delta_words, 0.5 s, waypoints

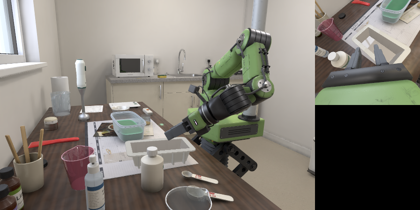R 50 237 653, -74 56 37, 45 1 89, 38. Camera 367, 0 22 98, 100 -1 0

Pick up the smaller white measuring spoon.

R right 107 down 69 near 74 tipaway 1 ccw 9 tipleft 1
